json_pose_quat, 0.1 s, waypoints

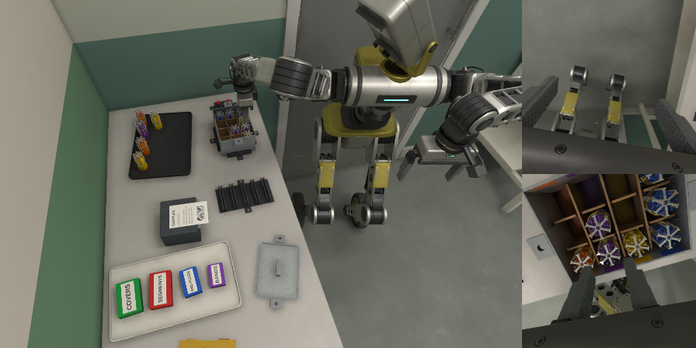R 24 -464 128, 0 0 -100, -99 -16 0, 34. L 403 -7 300, 0 0 -100, 0 -100 0, 110. Base. Camera 852 -421 934, -58 1 -81, 0 100 1
{"right": {"position": [0.024, -0.464, 0.128], "rotation": [0.000, 0.760, -0.650, -0.002], "gripper": 0.034}, "left": {"position": [0.403, -0.007, 0.300], "rotation": [0.000, -1.000, 0.000, 0.000], "gripper": 0.110}, "base": [0.000, 0.000, 0.000]}

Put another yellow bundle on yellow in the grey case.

{"right": {"position": [0.023, -0.463, 0.127], "rotation": [-0.003, 0.759, -0.651, 0.002]}, "base": [0.001, 0.000, -0.004]}
